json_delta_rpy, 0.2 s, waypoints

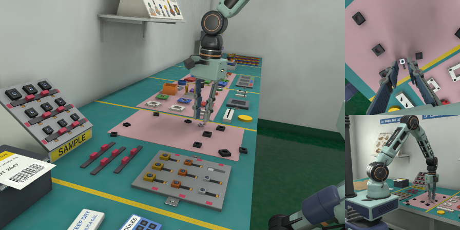R 480 -97 43, 2 0 -100, 95 -32 1, 24. Base. Camera 330 708 330, 28 -90 -34, -94 -32 8

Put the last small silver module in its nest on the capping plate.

{"arm": {"position": {"x": -0.4, "y": 1.5, "z": -12.3}, "rotation": {"roll": 0.0, "pitch": 0.1, "yaw": 0.0}}, "base": {"forward": -0.1, "left": 0.0, "turn_left": 0.0}}
